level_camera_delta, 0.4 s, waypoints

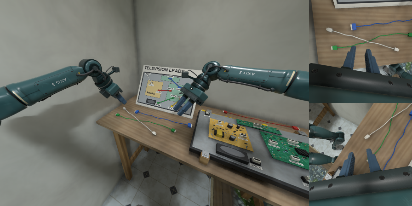R 107 263 382, -59 78 -18, -29 1 96, 30. L -169 264 473, 34 87 35, 72 -1 -69, 24. Base. Camera 412, 0 51 86, 100 0 0

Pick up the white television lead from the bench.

R500500500 L514516513509444494500 B500500500
